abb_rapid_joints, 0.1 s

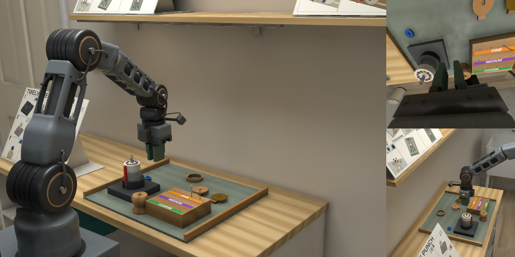R joints -7 20 105 0 54 12, 495 50 990, 1 0 -100, -9 -100 0, 16. Torso joints 499. Camera -500 -845 1464, 77 58 -28, 59 -80 -3
MoveAbsJ [-6.5,20.2,105.4,-0.1,53.9,11.6], vmax, fine, tool0;
g_MoveTo 15.8;
Set_torso [499.4];

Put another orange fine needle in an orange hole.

MoveAbsJ [-0.4,19.7,107.3,-0.3,52.6,5.6], vmax, fine, tool0;
